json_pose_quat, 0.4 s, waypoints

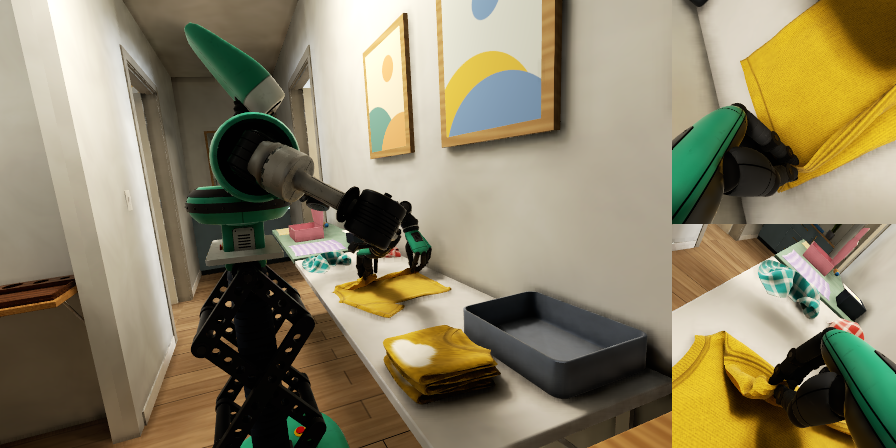R 347 33 46, -1 24 -97, -6 97 24, 0, tips 15 47 121, 24 55 125, 5 56 126, -13 50 122, -28 51 110. L 553 72 30, -2 26 -96, -10 96 26, 0, tips 15 -42 125, 21 -53 126, 2 -49 125, -12 -47 122, -28 -49 109. Base. Camera -28 -964 408, 28 95 -16, 95 -29 -9
{"right": {"position": [0.347, 0.033, 0.046], "rotation": [0.000, -0.033, 0.992, 0.123], "gripper": 0.000, "thumb": [0.015, 0.047, 0.121], "index": [0.024, 0.055, 0.125], "middle": [0.005, 0.056, 0.126], "ring": [-0.013, 0.050, 0.122], "little": [-0.028, 0.051, 0.110]}, "left": {"position": [0.553, 0.072, 0.030], "rotation": [0.006, 0.049, -0.990, -0.132], "gripper": 0.000, "thumb": [0.015, -0.042, 0.125], "index": [0.021, -0.053, 0.126], "middle": [0.002, -0.049, 0.125], "ring": [-0.012, -0.047, 0.122], "little": [-0.028, -0.049, 0.109]}, "base": [0.000, 0.000, 0.000]}

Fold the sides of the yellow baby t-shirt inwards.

{"right": {"position": [0.347, 0.016, 0.027], "rotation": [-0.007, -0.063, 0.988, 0.141], "thumb": [0.020, 0.073, 0.106], "index": [0.019, 0.035, 0.115], "middle": [0.005, 0.044, 0.120], "little": [-0.027, 0.052, 0.110]}, "left": {"position": [0.552, 0.067, 0.023], "rotation": [0.003, 0.035, -0.988, -0.150], "thumb": [0.020, -0.082, 0.102], "index": [0.019, -0.028, 0.114], "middle": [0.005, -0.040, 0.119], "little": [-0.027, -0.048, 0.109]}}
